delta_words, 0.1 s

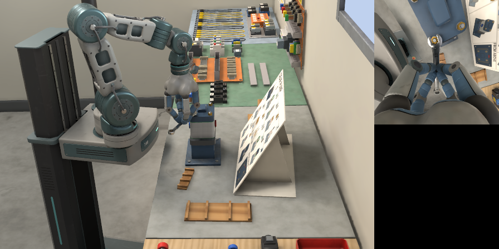R -50 719 1507, 1 100 0, 27 0 -96, 8, tips 0 -15 158, 12 0 159, 0 13 158, -13 0 158. Base. Camera 1713, -2 44 90, 100 5 0

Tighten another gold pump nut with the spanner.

R left 12 away 7 cw 11 close 8t500514492i475500485m500478486r524500486 B500500500
